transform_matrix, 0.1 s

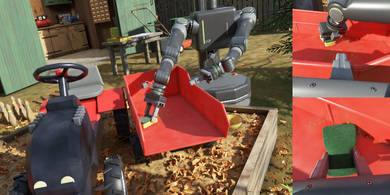R 733 -544 192, 32 -44 -84, -81 -59 0, 45. L 636 -298 309, 13 -95 -29, -99 -14 0, 0. Camera 1892 -540 687, -95 0 -32, 5 99 -15
right matrix: 0.497 -0.807 0.320 0.733 -0.678 -0.591 -0.437 -0.544 0.542 0.000 -0.841 0.192; gripper: 0.045
left matrix: 0.036 -0.991 0.132 0.636 -0.288 -0.137 -0.948 -0.298 0.957 -0.004 -0.290 0.309; gripper: 0.000

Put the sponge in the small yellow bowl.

right matrix: 0.561 -0.711 0.424 0.751 -0.568 -0.704 -0.427 -0.544 0.601 -0.002 -0.799 0.190; gripper: 0.044
left matrix: 0.044 -0.991 0.130 0.636 -0.298 -0.137 -0.945 -0.297 0.954 0.002 -0.301 0.303
